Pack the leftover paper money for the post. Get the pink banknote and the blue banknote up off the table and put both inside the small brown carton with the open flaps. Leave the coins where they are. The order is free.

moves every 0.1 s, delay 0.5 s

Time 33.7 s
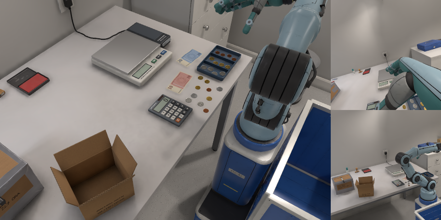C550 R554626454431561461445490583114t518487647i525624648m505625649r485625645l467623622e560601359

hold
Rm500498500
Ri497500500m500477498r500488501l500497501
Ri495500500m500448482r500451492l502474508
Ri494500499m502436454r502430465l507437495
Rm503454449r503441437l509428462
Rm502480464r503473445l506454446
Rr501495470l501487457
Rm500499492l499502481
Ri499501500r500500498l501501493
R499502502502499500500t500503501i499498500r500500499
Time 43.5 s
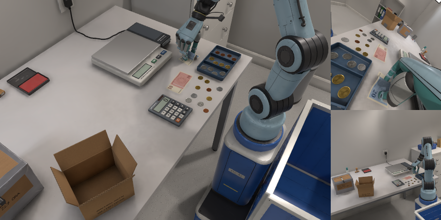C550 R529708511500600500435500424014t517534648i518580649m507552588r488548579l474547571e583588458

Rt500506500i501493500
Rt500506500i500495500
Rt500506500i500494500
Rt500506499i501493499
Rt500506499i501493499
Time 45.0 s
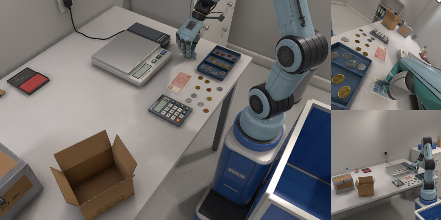C550 R529708511500600500435500424000t518547649i519563650m507552586r488548576l475547569e583588458

R500497500t503533485i506467484r500501497
R500489500500500501500t502526489i505474488m501500496r500501497l500501497
R500477499503500503500t502522492i504478491m501500497r500501497
R501463497507500506500t501519493i503481492m500501497l500501498
R500454493511500510500t501517494i503482493m500501498r499501498l500501498
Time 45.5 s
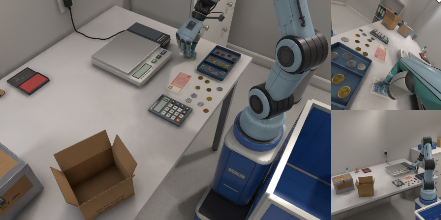C550 R529708511500600500435500424000t518547649i520562650m507552580r488548571l475548564e583588458

R499450489514501513500t501515495i503484494m500501498r499502499l500501499
R497451482515501516500t501514496i503485495m500501499
R493452474515501518500t501513496r500502499
R489454466513501518500i502486495
R485456458509502516500t500513496
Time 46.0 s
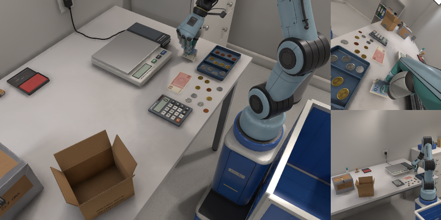C550 R529698511495600506435501424000t518547649i519563650m508553576r488549568l474549561e587584449

R481460452504502514500
R479464447500502512500i502488496
R477467445497501510500
R475471442495501509500
R474474441493501508500
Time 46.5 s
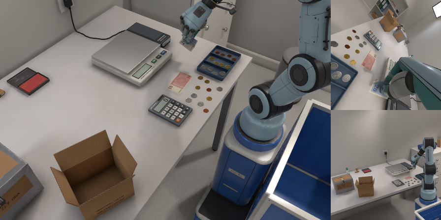C550 R524679501473593525433501426000t518546649i520562649m508554575r488551567l474550561e600581422

R473476439492500507500
R472477438491500506500
R472479437491500505500
R472481437490501505500
R472483436490500505500
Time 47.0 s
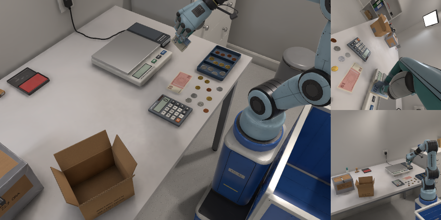C550 R514665479461589524432490428000t518545649i520561649m508554575r488551566l474550561e613583405

R471484436490500504500
R471485436490500503500
R470487435490501503500
R470489435490501502500
R470490434490501501500
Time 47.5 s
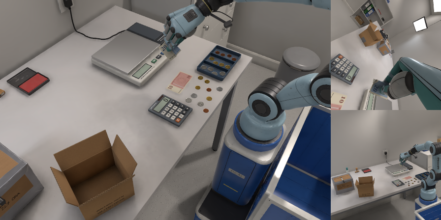C550 R502656451455588514432476431000t518545649i520561649m508554575r488551566l474550561e627586402

R470492434490500500500i502489496
R470493434491500500500
R470494435492501500500
R470495435492501499500
R470497435493501498500
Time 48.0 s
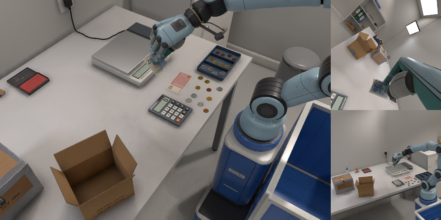C550 R491652428453588504432467435000t519545649i520561649m508554575r488551566l474550561e635586413

R469498435493501497500
R469499436494501496500
R470500436494501496500
R470501437494501495500
R470501437495501495500
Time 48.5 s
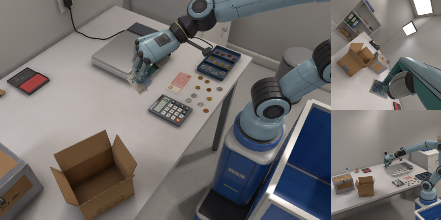C550 R479649402455589495430461440000t519545649i520561649m508554575r488551566l474550561e629582427

R470502438495501495500
R471503438496501494500
R472504440496501494500
R472505440497501493500
R472505442497502493500
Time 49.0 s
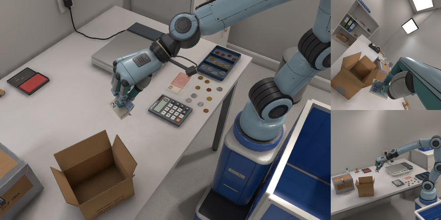C550 R467649377460591489427462444000t519545649i520561649m508554575r488551566l474550561e610576430

R475504447498502494500
R480504456498501495500
R486502469498501496500
R492501482
hold
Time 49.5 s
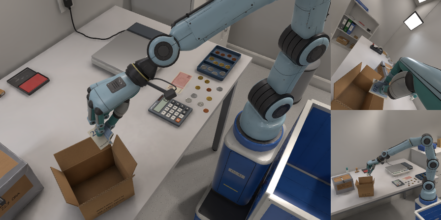C550 R456651353469594486422466447000t519545649i520561649m508554575r488551566l474550561e589572423

hold
hold
hold
R501506498502499497500
R502515497505499493500
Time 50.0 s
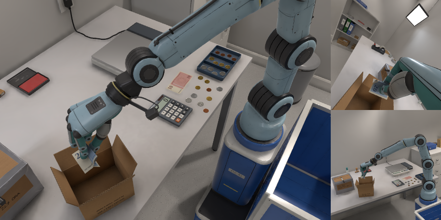C550 R450652341474595485420470448000t519545649i520561649m508554575r488551566l474550561e579573417

R501528496508499487500
R501540496510500484500
R499549497510500483500
R499554498509500485500
R499556499507500489500
R500556499504500493500
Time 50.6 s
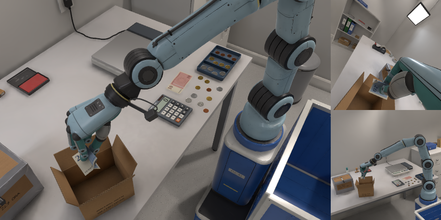C550 R451655340478597487419474447000t519545649i520561649m508554575r488551566l474550561e576573415

R500554500502500496500
R500551500
R500547501
R500543501
R500534501
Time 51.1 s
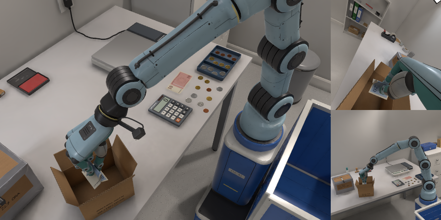C550 R451677340499600499416498445000t519545649i520561649m508554575r488551566l474550561e563577408

R501526500
R501515500
hold
hold
hold
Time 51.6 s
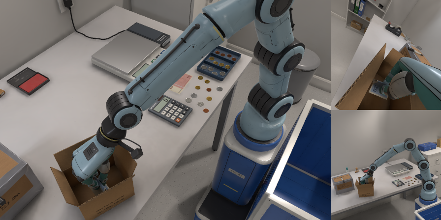C550 R451694340500600500416500445000t519545649i520561649m508554575r488551566l474550561e556581404

hold
R500499500
R500498500t499508497i500495498m500499503r500499502l501499502
Rt499497498i498508500m500498508r500499505l501499504
Rt499490499i497519502m500499508r500496508l501497508
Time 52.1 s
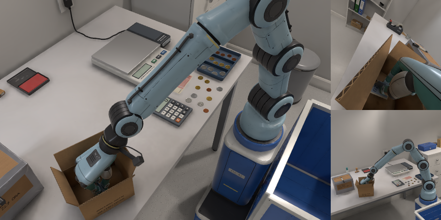C550 R452700340500600500416500445000t519545649i520561649m508554575r488551566l474550561e554582403

Rt499489499i498518499m500500507r500498509l500498505
Rt500491500i499511499m500500503
Rm500500503r500500503l500500502
Rt500499500m500500503r500500502
Ri500499500l501500502
Ri500499500m499500502l501500502
R500493500
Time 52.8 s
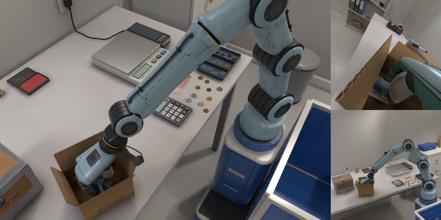C550 R452699340500600500416500445011t518536648i518577650m508552584r488548576l474547568e554582403

R500482500
R500465500m500500501
R500449500
R500437500500500502500
R500430501498500504500
R502430503495500509500
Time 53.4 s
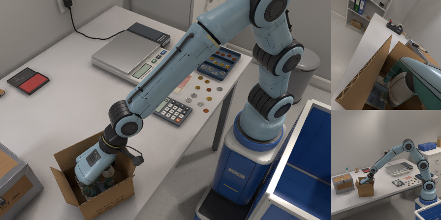C550 R452698340500600500416500445013t518533648i518578649m507552588r488548579l475547571e555582404

R505433507492499514500
R509443512491498517500
R512456516491498518500
R513467520492498517500
R515478524494498515500
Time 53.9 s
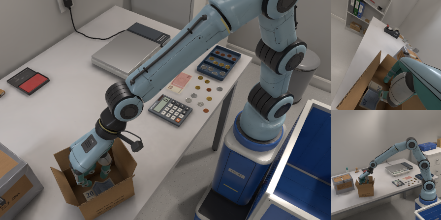C550 R451677340497600499416497445013t518533648i518578649m507552588r488548579l475547571e565577409

R516484528496497513500e538501521
R517490531497497512500e538507520
R518493532498497511500e539512519
R520495538499497511500e543517520
R524498545501496511500e548519519
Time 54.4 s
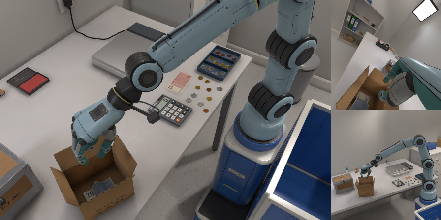C550 R455656345473595486422470445013t518533648i518578649m507552588r488548579l475547571e583573419

R529500554503495510500
R532503559504495509500
R534505562506495508500
R534507564507495506500
R535509564509495504500
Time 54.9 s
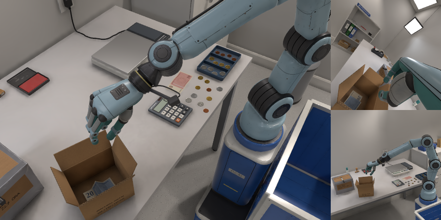C550 R462653359460590482430457442013t518533648i518578649m507552588r488548579l475547571e599577427

R534509564509495503500
R534511564510496502500
R534511564511496501500e530503476
R534513563511496500500
R534514563511496499500
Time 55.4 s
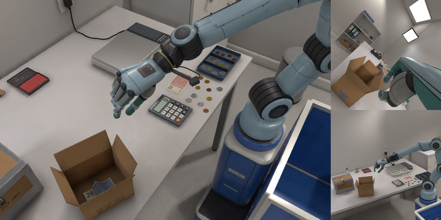C550 R473654381451586485439454436013t518533648i518578649m507552588r488548579l475547571e621585430

R534516562511497498500
R533517562512497497500
R533518561512497497500
R532520561512497496500
R531522560512498496500
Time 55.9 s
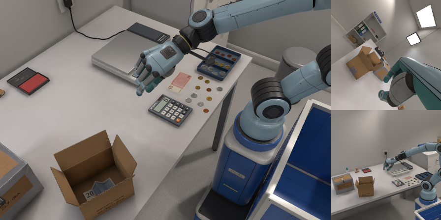C550 R487658407448585493445461426013t518533648i518578649m507552588r488548579l475547571e634588420

R530524558512498495500
R530525557511498495500
R529527555511498494500
R528529553510498494500
R526530551510498494500
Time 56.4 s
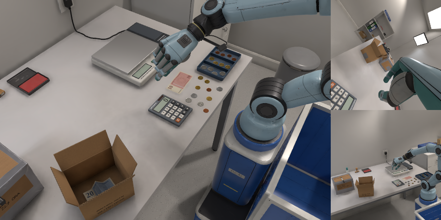C550 R500665432450586503448473419013t518533648i518578649m507552588r488548579l475547571e632589407

R524529546509499495500
R520525538508499495500
R515519527506500496500
R508512516
R504506507502500498500
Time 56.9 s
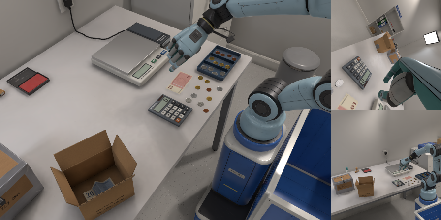C550 R513677456454588515450489414013t518533648i518578649m507552588r488548579l475547571e621588403

hold
hold
hold
R498505501498500495500t500498500i499502500
R495511502495500489500t500495500i499506500
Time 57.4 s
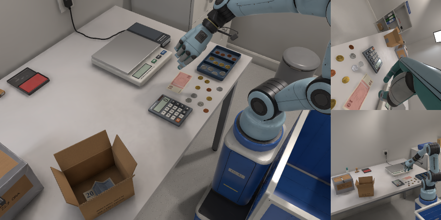C550 R519684467458588521450497413013t518533648i518578649m507552588r488548579l475547571e615588405

R493518504492500484500t500491500i500509500
R491523504490500480500t500489500i500511500
R491528504489499479500t500489500i500511500
R491530504489499478500t501489500i500511500
R492533504490499480500t501489500i500511500
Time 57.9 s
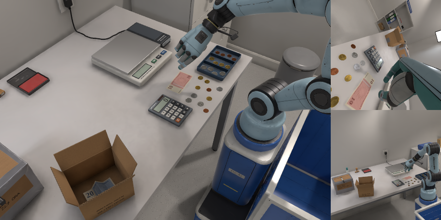C550 R519685467462590520450498413016t517532648i518580649m507552589r488548579l475547571e613587407

R493534504491500482500t500492500
R495532502494500487500
R497528501
R499521500499500497500t500499500
R500515500
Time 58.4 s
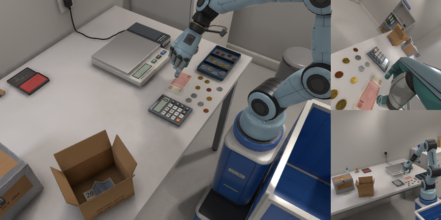C550 R516696468489599506450499413042t518515648i518597649m507552589r488548579l475547571e599584426

R500509500
hold
hold
R500502500t500502500i500498500
R500503500t500506500i500495500
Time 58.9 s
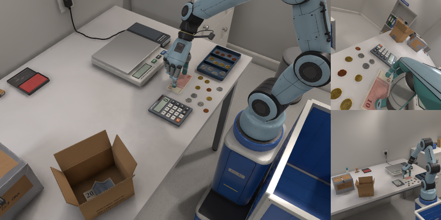C550 R516707469500600500450500413048t518510648i518601649m507552589r488548579l475547571e589585436

hold
Ri500495500
Rt500505500i500494500
Rt500505500
hold
Rt500505500i500495500
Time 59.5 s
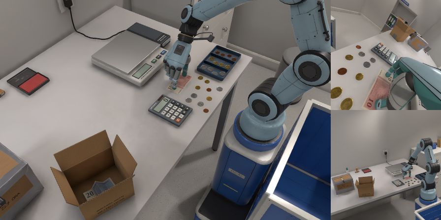C550 R516708469500600500450500413046t518512648i518600649m507552589r488548579l475547571e588586436

Ri500495500
Rt500504500i500495500
Rt500504500i500495500
Rt500504500
Rt500504500i500495500
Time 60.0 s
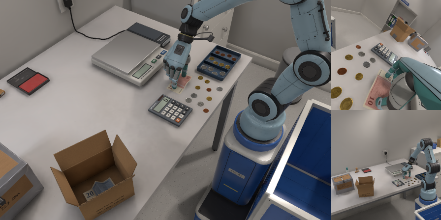C550 R516708469500600500450500413039t518518648i517596649m507552589r488548579l475547571e588586436

Rt500504500
R500502500i500495500
Rt501504500i501495500
Ri501495500
Rt500504500i500495500
R501501500t500504500i500495500
Rt500504500i500495500
Rt500504500i500495500
Rt500504500i500495500
R500500499t500504500i500494500
Rt500504500i500494500
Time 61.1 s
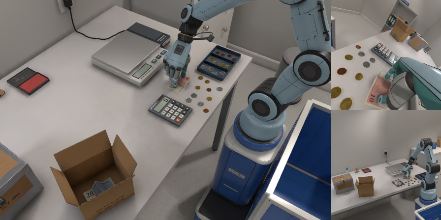C550 R516708469500600500450500413031t518523648i517591649m507552589r488548579l475547571e588586436

Rt500504500i500494500
Rt500504500i500493500
Rt500505500i501493500
Rt500505500i501493500
Rt500505500i501492500
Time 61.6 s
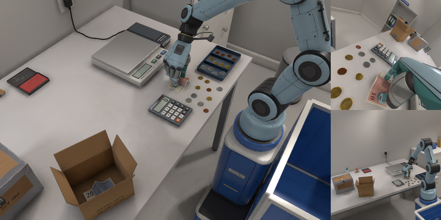C550 R516708469500600500450500413022t518529648i517586650m507552588r488548579l475547571e589586436

Rt500505500i500492500
Rt500505500i501492499
Rt500505500i501491499
Rt500505500i501492500
Rt499505500
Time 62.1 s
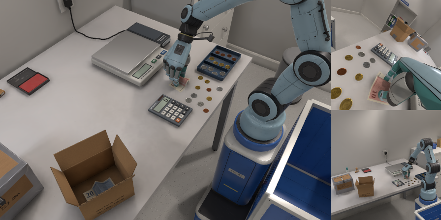C550 R516708469500600500450500413013t518535648i518579650m507552588r488548579l475547571e589586436

Rt500506500i501493500
Rt500506500i501492499
Rt500506500i501491498
Rt500506500i501493498
Rt500507499
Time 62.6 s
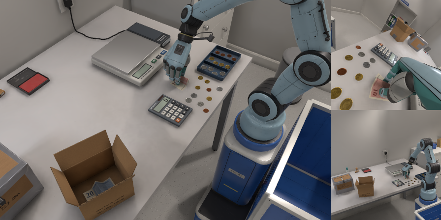C550 R516707469500600500450500413000t518542648i519568650m507552589r488548579l475547571e589586436

Rt500510497i501490497m500500499r500500499
R500501500t502524490i504476490m500500496r500500497l500500498
Rt504536483i507463482r500500496l501500497
Rt505540480i508461479m500500496
Rm500500496r500500497l501501497
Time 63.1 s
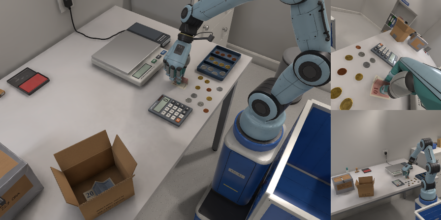C550 R516707469500600500450501413000t518547649i520564650m507552589r488548579l475547571e589586436

R500499500t504538482i507464481m500500496r500500497l501501497
R500493500500500501500t503531487i506471487m500500496r500500497
R501484500501500502500t502526490i504476490m500500496r500500497l500500497
R501469499503500506500t502522492i504479492r500501497
R501457497505500511500t501519493i503482493m500500497r500501497l500500497
R500451494507501516500t501518494i503484494m500501497r500501497l500501498
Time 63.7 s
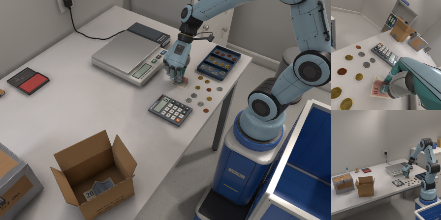C550 R516708469500600500450501413000t518547649i520562650m507552582r488548574l475547567e589586436

R500450489508501520500t501517495i503485495r499501497l500501498
R497450483507502522500t501515495i502485495m500501498
R493450476506503523500i502486495r499502499l500501499
R488451467503503521500t501514495r500502499
R483453459499504518500i502488496
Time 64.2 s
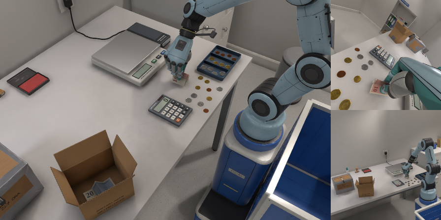C550 R515698468493600504450500413000t518547649i519562650m507552577r489549570l475548563e598584427

R479456453496504514500
R476460448493504511500t501515496
R474465444491504508500
R472469442489504507500
R471472440488504505500
